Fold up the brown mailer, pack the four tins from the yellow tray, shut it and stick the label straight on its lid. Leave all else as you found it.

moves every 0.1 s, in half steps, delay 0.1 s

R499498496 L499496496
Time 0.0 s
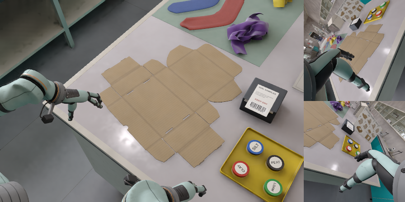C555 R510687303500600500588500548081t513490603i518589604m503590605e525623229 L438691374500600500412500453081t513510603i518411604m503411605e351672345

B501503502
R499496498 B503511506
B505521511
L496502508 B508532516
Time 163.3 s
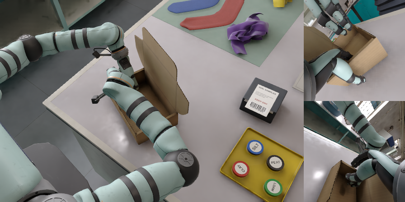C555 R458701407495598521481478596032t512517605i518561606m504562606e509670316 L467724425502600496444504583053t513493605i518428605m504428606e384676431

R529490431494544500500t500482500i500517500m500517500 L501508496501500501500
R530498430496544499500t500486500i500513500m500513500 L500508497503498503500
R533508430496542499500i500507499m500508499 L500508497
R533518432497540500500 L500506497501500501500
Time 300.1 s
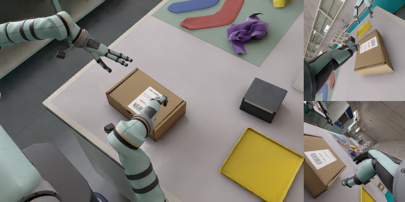C555 R496688367520591536545459579062t513502604i518576605m503576605e495709282 L449691423518598501403517517041t558427572i528378578m505368582e348668435

R538476453500486500500 L439468503495472490500
R515488481 L476486499
hold
hold
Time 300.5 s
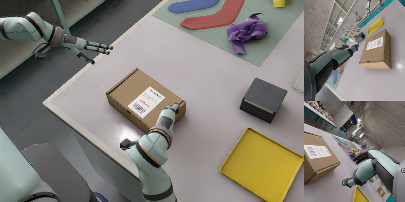C555 R504683357516591538536458583062t513502604i518576605m503576605e500703268 L436685424525597503403525498041t558427572i528378578m505368582e331659431

hold
hold
hold
R494496495 L497496494
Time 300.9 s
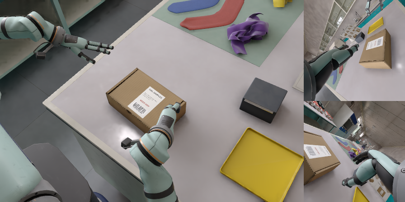C555 R504683358516591538536459584062t513502604i518576605m503576605e500703268 L437685424524597502403524498041t558427572i528378578m505368582e331659432

R494496495
R497498497
hold
hold
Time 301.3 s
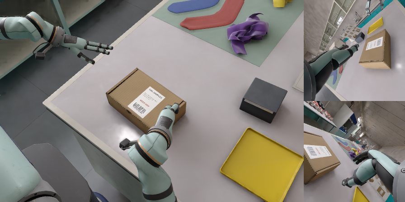C555 R504683357516591538536459583062t513502604i518576605m503576605e500703268 L437685424524597502403524498041t558427572i528378578m505368582e331659431

hold
hold
hold
hold
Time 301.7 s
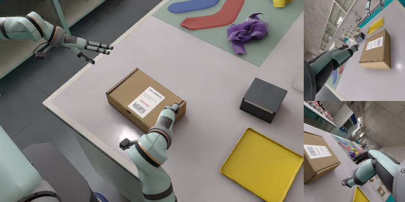C555 R504683357516591538536459583062t513502604i518576605m503576605e500703268 L437685424524597502403524498041t558427572i528378578m505368582e331659431

hold
hold
hold
hold
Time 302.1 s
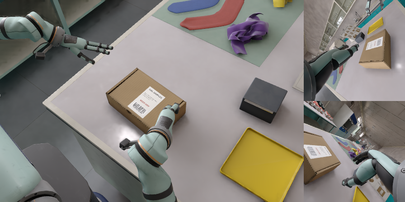C555 R504683357516591538536459584062t513502604i518576605m503576605e500703268 L437685424524597502403524498041t558427572i528378578m505368582e331659431

done
